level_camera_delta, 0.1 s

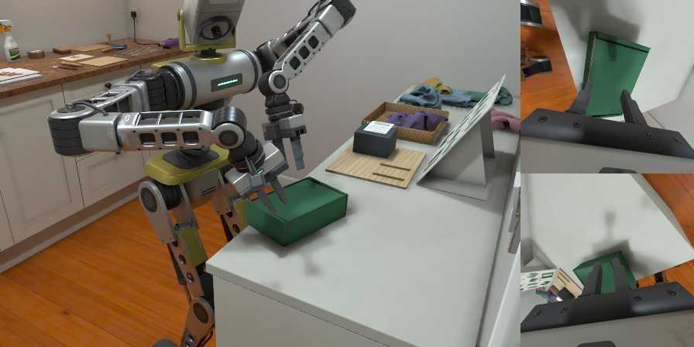R 38 453 811, 44 87 22, -80 50 -34, 20. L 83 467 1031, 23 93 -28, 61 -36 -70, 50. Base. Camera 597, 0 43 90, 100 -1 0

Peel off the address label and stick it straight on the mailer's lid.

R499499499500502502500 L529485519502500501500 B500500500
